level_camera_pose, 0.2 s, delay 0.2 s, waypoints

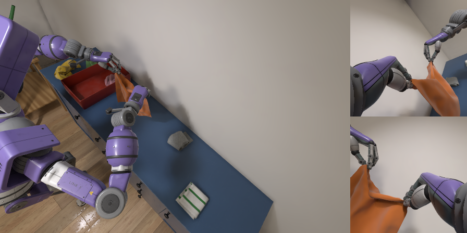R -50 675 549, 23 75 62, 25 -66 70, 0, tips 16 38 125, 21 49 125, 4 47 126, -13 47 122. L -194 674 679, 66 75 -8, -74 67 9, 0, tips 15 -43 124, 21 -54 126, 3 -48 124, -12 -47 121. Base. Camera 1000, 14 83 53, 99 -16 0
R487669387523575562525434570000t500500500i500500500m500500500r500500500 L452669420566575492426567509000t500500500i500500500m500500500r500500500 B500500500

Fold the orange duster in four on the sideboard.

R492671390523575562525434571000t504537481i497479489m501490493 L455671425566575492426566509000t504466481i498524488m502507496r500499501
